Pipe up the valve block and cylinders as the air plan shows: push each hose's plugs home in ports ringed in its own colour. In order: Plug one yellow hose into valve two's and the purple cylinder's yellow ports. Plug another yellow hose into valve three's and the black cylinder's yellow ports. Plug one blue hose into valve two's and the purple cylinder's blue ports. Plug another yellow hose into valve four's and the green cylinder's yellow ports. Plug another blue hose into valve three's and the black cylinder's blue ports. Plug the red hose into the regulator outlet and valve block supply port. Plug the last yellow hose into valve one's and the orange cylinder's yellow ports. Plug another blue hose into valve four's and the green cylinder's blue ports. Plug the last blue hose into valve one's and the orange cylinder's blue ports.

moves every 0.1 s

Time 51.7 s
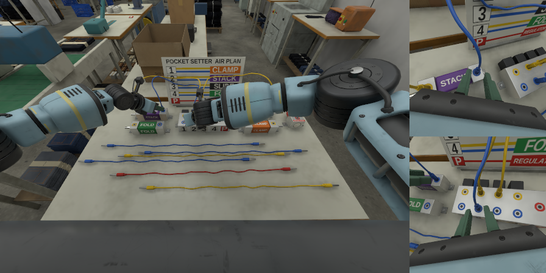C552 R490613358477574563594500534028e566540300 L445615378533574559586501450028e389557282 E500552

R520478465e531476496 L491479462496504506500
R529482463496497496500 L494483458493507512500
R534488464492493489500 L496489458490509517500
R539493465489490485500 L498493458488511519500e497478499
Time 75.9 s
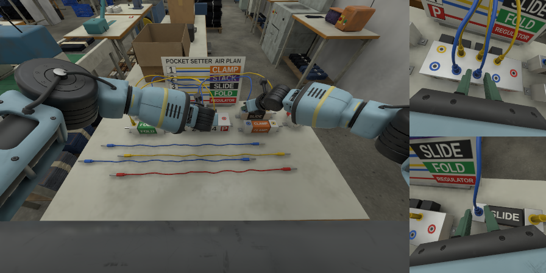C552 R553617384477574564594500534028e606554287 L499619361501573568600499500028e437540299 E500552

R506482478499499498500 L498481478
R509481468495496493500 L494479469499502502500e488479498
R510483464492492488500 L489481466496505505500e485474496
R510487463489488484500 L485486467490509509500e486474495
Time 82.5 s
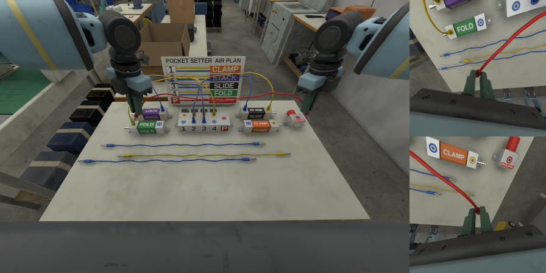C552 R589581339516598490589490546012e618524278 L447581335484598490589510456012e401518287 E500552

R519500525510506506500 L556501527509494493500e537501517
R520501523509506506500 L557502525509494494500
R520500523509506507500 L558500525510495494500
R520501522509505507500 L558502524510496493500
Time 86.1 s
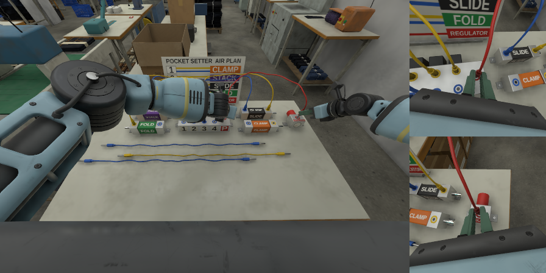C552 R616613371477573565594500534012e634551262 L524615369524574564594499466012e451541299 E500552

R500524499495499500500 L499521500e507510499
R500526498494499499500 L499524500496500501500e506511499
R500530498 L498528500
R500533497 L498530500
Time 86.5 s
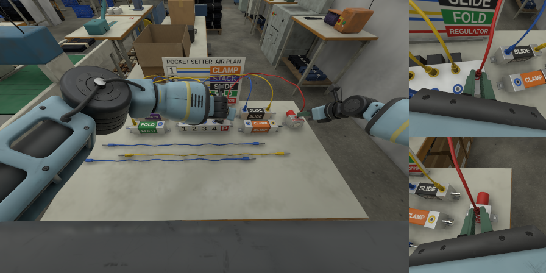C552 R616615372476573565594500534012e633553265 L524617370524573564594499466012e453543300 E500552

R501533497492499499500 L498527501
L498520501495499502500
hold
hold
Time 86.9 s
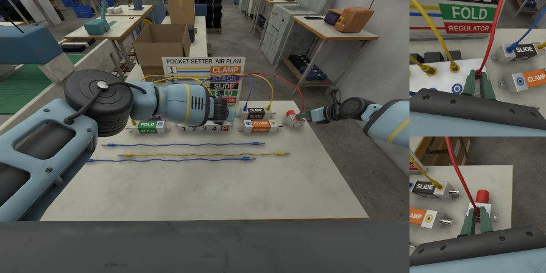C552 R616618372476573564594501534012e633554265 L524619370525573563594498465012e453544300 E500552

R500523497
R500523497494499498500
R500517497495499499500 L498515500496499502500
R500511498497500499500 L499509500497499502500
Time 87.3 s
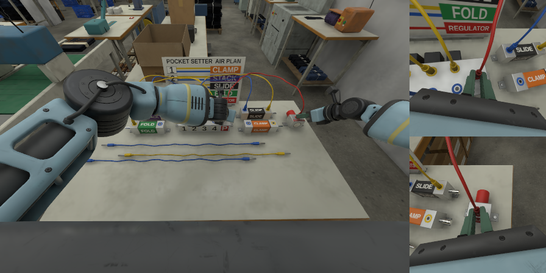C552 R616618371476573564594500535012e633554264 L524619369524574563594498466012e452544300 E500552

R500504498498500499500 L499504500499500502500
R500499499499500500500 L499499500
R500498499 L499498500500500501500
R500497499
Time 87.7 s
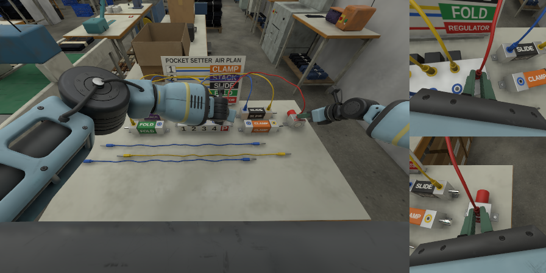C552 R615617370477573564594500534012e633552261 L524618368524574563594499465012e451543298 E500552

hold
R500497499500500500500
R500499499 L500499499500500500500
hold
hold
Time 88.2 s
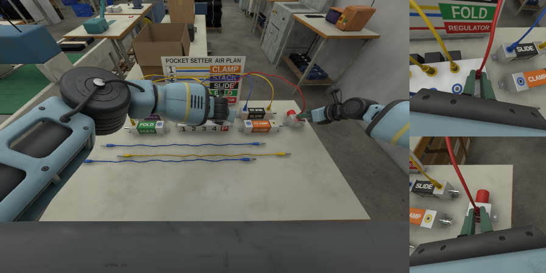C552 R615618370477573564594500534012e633553262 L524619368523574563594500465012e451543298 E500552

hold
R500499499500500500516 L500499499500500500516
hold
hold
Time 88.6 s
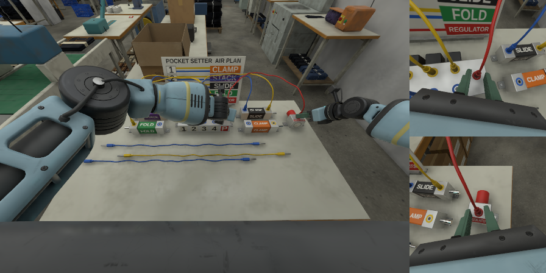C552 R615617370477573564594500534028e633553262 L524618368523574563594500466028e451542299 E500552

hold
R500502499 L499502499
R502494492 L497494492
R504483483500500499500 L494484484501500500500
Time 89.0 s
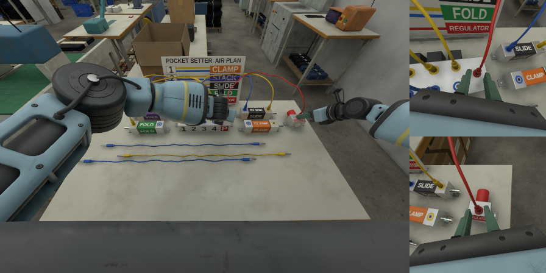C552 R616615368477573564594500534028e634552260 L523616365523574563594500465028e450541298 E500552

R505479474497496495500 L489478476
R503482468492492489500 L484479470499500501500e476473500
R500486468488489484500 L478483469495504506500e479470498
R496490470487487481500 L473489470491509512500e482467495
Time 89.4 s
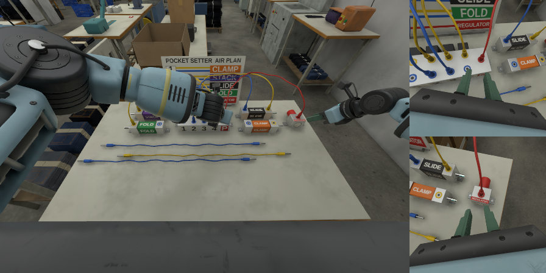C552 R617607355484584552588488546028e639545253 L515607353521578559592504462028e440529298 E500552

R493493471486486481500 L466492472488512517500e481471494
R490496471486487481500 L459495471487513519500e479475494
R487497474486487481500e498495503 L455496473486514520500e479479493
R485499477487487482500e493492513 L453499475485514520500e480484492
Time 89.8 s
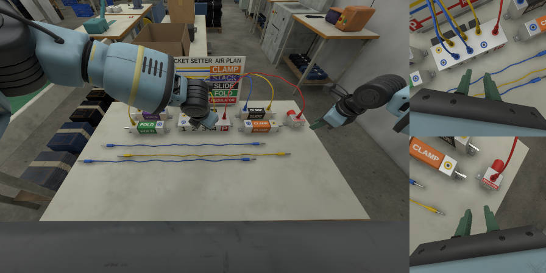C552 R612605343501595532571477566028e639542253 L497605341507591540580519443028e431518296 E500552

R484501480487488483500 L452500478485514520500
R483501482488488483500 L449501480486514520500
R482502484488489483500 L449502482486514520500
R482503485488489484500 L449503483486513520500e489495496
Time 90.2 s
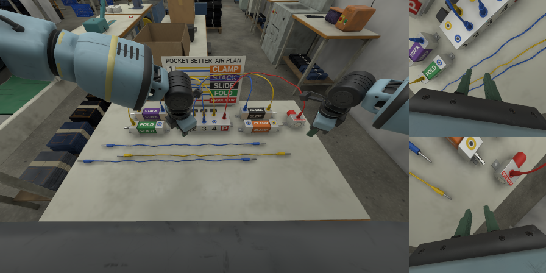C552 R604606335522596517552474581028e634538261 L475605333485597521559526423028e423514293 E500552

R482504487489489484500 L449504485486513520500e487505499
R482505488489489484500 L448505486486514521500e482512500
R481506489488489484500 L447506487486514520500e482517501
R481506489488489484500 L447506489486513520500e485516501
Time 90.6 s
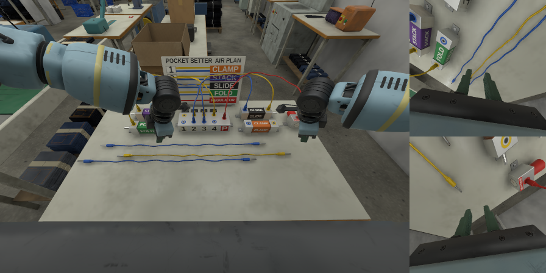C552 R597608330540591507534478591028e626536272 L455606327463593508537523410028e415518292 E500552

R482508490488489484500 L448508490486513520500e486516501
R482509492488488483500e485502516 L449508491487513520500e485520500
R482512493488488483500e464504528 L450512492487514520500e487521502
R481512495488488482500 L451514493487513520500e495513501
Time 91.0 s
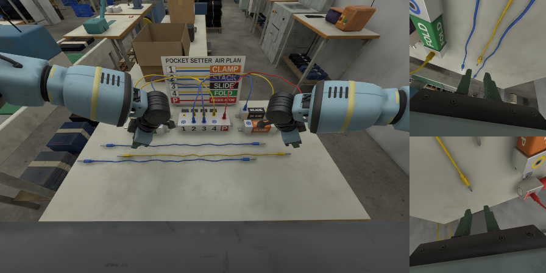C552 R588612326564577501509491599028e613538284 L430611323435576500509508401028e409526293 E500552

R483515496490490485500 L457519494489510516500
R487518496492493489500 L468521496493507510500e495516501
R492517497496496494500 L480520498e489522499
R496515499 L490519499e491521499
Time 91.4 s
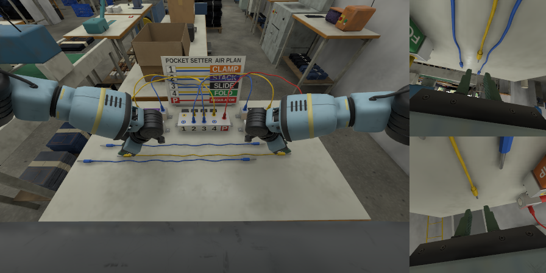C552 R584619324574567500500500600028e600542291 L418619321426567499500500400028e406533292 E500552

R498508500500500500500 L497511500
L500504500
hold
hold
R501509501 L500508502500498500495
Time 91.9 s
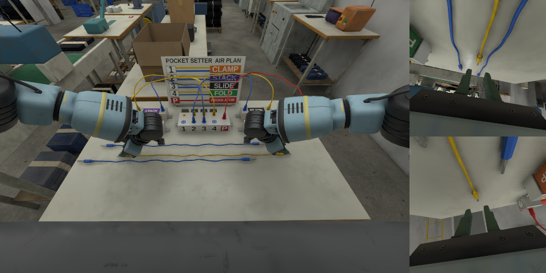C552 R583621325574567500500500600028e599544292 L417622321426567500501500400028e405536292 E500552

R501518501 L501516504500496501500
R500523501 L501521503500496500500
R500521501500499500500 L501519502500497500500
R500514500 L500514501500498500500e500516500
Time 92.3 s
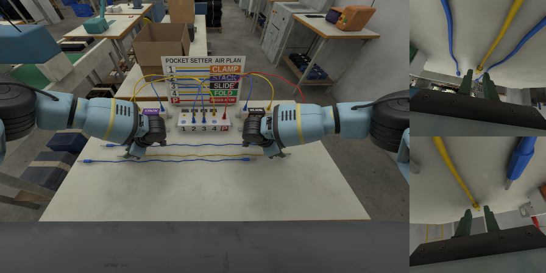C552 R583629325574567500499500600028e597549292 L418629322426567496506500400023e408542294 E500552

R500507500 L500508500e496513498
R500503500 L499503500e496507498
Le498502499
hold
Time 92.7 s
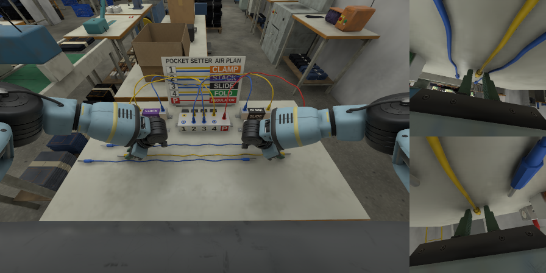C552 R583631325574567501499500600028e597551293 L418631323426567495507500400023e407546294 E500552

hold
R500501500500500500472 L499502500500500500477
hold
hold
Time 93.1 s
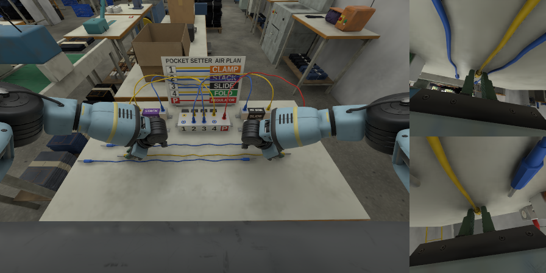C552 R583631325574567501499499600014e597551293 L418631322426567495507500400013e407546294 E500552

R500501500
R500500500
R500491500 L499491500
R500478500500501501500 L499477500501499499500
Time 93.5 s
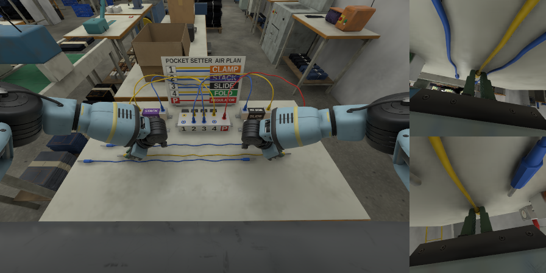C552 R583630325574567501499500600011e597550292 L418630322426567495507500400012e407545293 E500552

R500463499503509503500e510477497 L501463500503492497500
R499454498505518506500e512474495 L501454499505483495500
R499450500507523507500e514471492 L501450501507478493500
R498450502507524508500e509467493 L502450504508478492500
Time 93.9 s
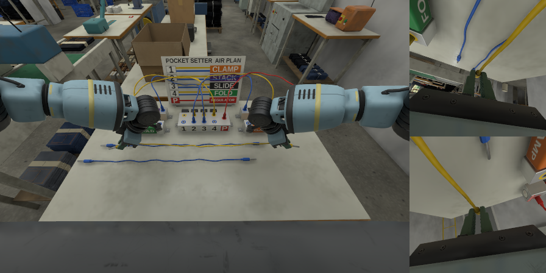C552 R583611325568573490521493597012e603539290 L418611322433573485528506404012e400535290 E500552

R497454504508523509500e508467492 L502453507507479491500
R497455507509523509500e505467492 L502455511508479490500
R498459510509522509500e507476491 L503459515508480490500
R497463513509522510500e508483491 L504463519509480490500
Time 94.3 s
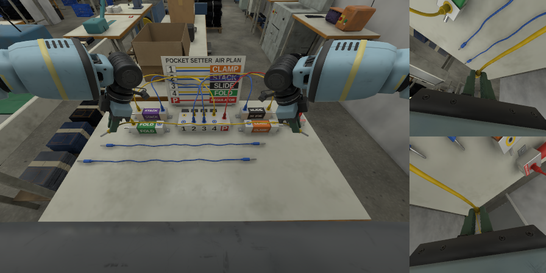C552 R582591327551583480555487583012e606525286 L420591327451584476557511419012e395526285 E500552

R497471515510521511500e508489492 L506471523510482489500
R497478518511520512500e507493494 L510478527510483488500
R499488521512519512500 L519488530511484487500
R500495524514518512500 L529495534512485486500
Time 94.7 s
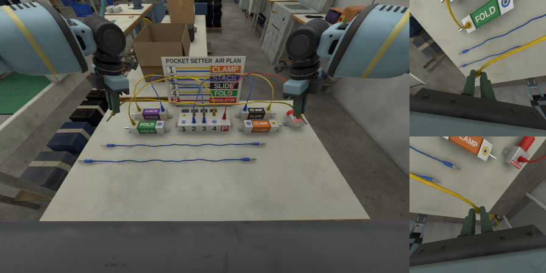C552 R581581335529594482579487560012e610522283 L425582339474594480579509439012e396524286 E500552

R501500525515516513500 L539499536513488486500
R503501526516515513500 L548500537515490486500e520503512
R504501527517512513500 L554501536516493485500e521502512
R504501526517510512500 L556500536516495485500e520505510
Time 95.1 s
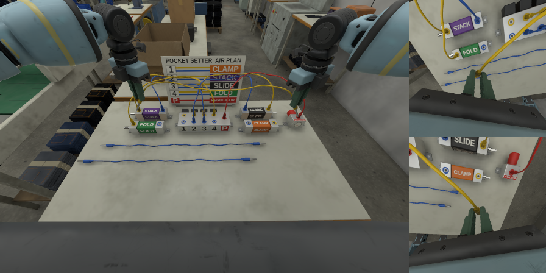C552 R581581346508600500592493538012e615525279 L444581354496600498588502453012e404525290 E500552

R503503525519508512500 L556503534518498485500e516508509
R503509523521506512500 L554508532519501485500e510512506
R503516520522503511500 L548516527521504485500e500517503
R502522516523500510500 L539523521522507486500e491522500
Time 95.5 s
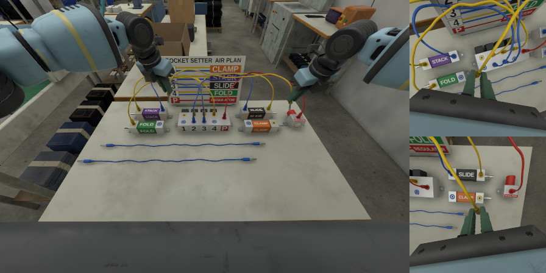C552 R583585357492595530596500528012e624530273 L467585368518595525588495453012e409530293 E500552

R500528511523498509500 L524528513522509487500e481525496
R499531507522496508500 L513531507522511489500e475526491
R498531503519496505500 L506531503519510491500
R498529501515496503500 L503530500514509494500
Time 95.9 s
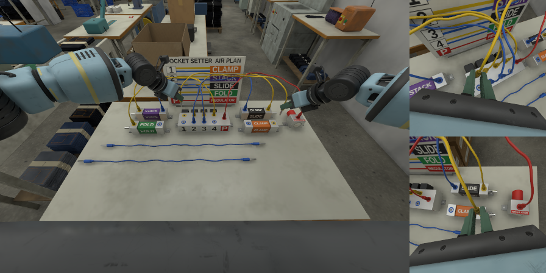C552 R583597361480579558595501532012e633540264 L474598373538579548580497440012e401542291 E500552

R498524500509497502500 L501526499508506497500
R499519500 L501520500
R500511500 L501512500
R500505500
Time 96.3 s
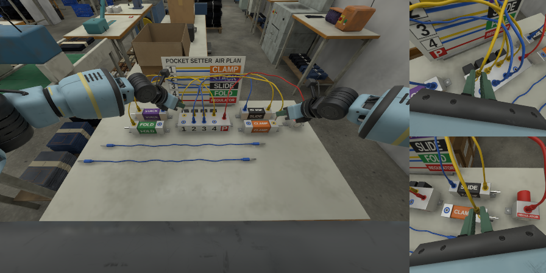C552 R583605361477574563594500534012e633544262 L475607373543574551577500436012e399548290 E500552

hold
hold
R501506499 L500506500502500499500
R501511499501500500500 L500512500503500498500
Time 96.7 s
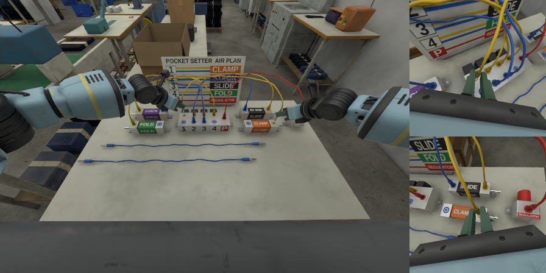C552 R583607361477574563594500534012e633545263 L475608373543574552577500436012e399548290 E500552

R501512500 L499513499502500498500
R500509500 L500509500
R500507500 L500507500
R500506500 L500506500
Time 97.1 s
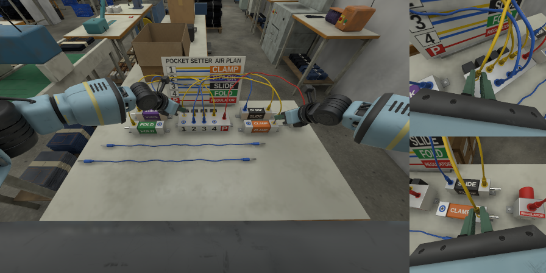C552 R583611361477573564594500534012e633547263 L475612373545572553577500436012e399552289 E500552

R500505500 L500505499
hold
hold
R500505499 L500505500
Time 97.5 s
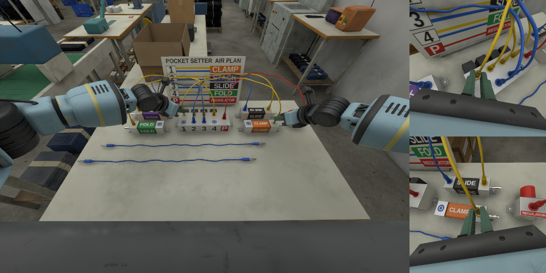C552 R583612361477574564594500534012e633547263 L475613372545572553577500436012e399552289 E500552

R501510499499500500500 L499511500499500501500e503501502
R501515499498500500500 L498516500498500501500
R501520500497500500500 L498521500497500501500
R502521499496500499500 L497523500496500502500
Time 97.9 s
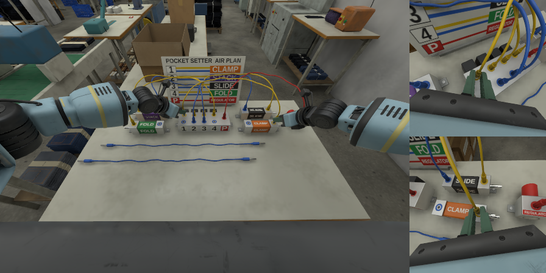C552 R583615362476573564594500534012e632549264 L475616373545571553577499436012e400553290 E500552

R502524499 L497526500
R503527499495501498500 L496531500495499503500
R503525499494501499500 L496530499495499504500
L495525499
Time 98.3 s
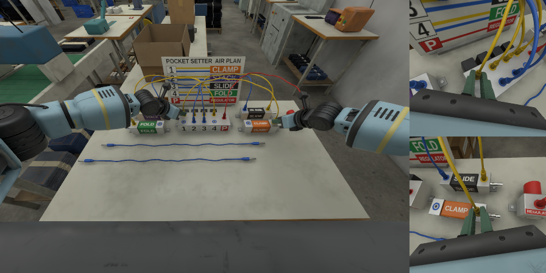C552 R583617363476573564594500534012e632550266 L475619374546571553577499436012e401555291 E500552

hold
hold
R503523498
L495525498
R503518498495500498500 L496519498495500504500
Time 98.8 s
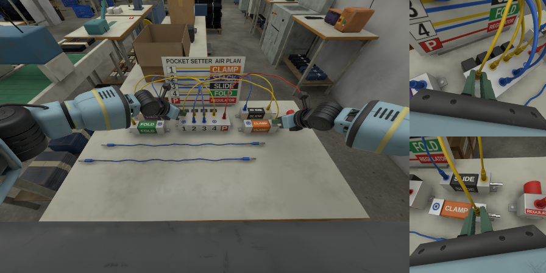C552 R583617362476573564594500534012e632550266 L475619374546571554576499436012e401556291 E500552

R502511498497500499500 L497512498496500503500
R501505499498500499500 L498505499498500502500
R500500499499500499500 L499499499499499502500
R500498499 L499498499e501493501
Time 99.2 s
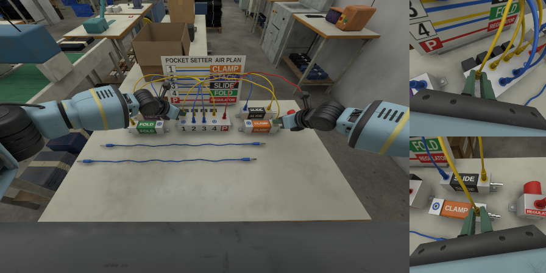C552 R583617360477574564594500535012e632550263 L475618372545572553577500436012e400555289 E500552

R500498499500500500500 L499498499500500501500
hold
hold
R500499499 L500499499
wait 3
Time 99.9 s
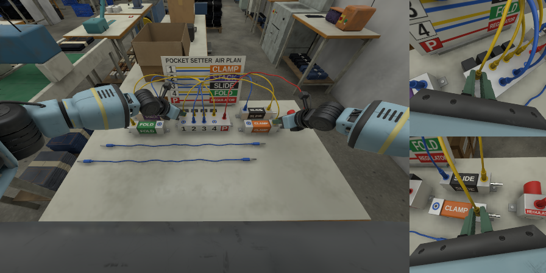C552 R583617361477574563594500535012e632550263 L475618372544572553577500436012e400554289 E500552

R500499499500500500516 L500499499500500500516
hold
hold
hold
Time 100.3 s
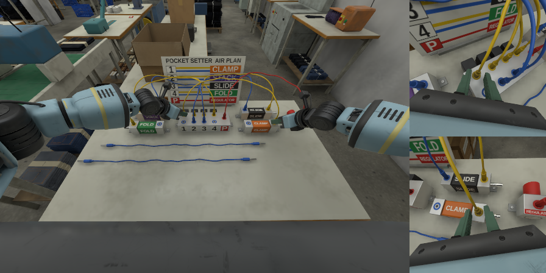C552 R583616361477574564594500535028e632550264 L475618373544572553577500436028e400554290 E500552

L499502500
R502495493 L495494494
R504485484 L489485486
R504479475498497496500 L483479477
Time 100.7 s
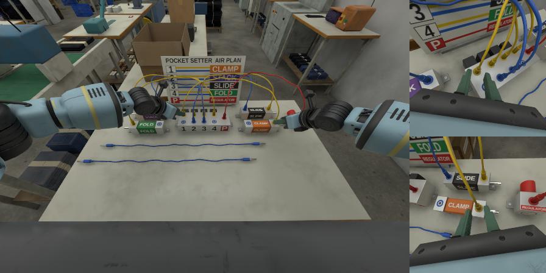C552 R584612356477574563594499535028e635548260 L472613368544572553577500436028e396552288 E500552

R503481469494494491500 L479480471499501502500
R499486468490491486500 L475484470496504508500
R495490470487488483500 L472489469492507515500
R491493472487487482500 L468493469490509519500e488474491
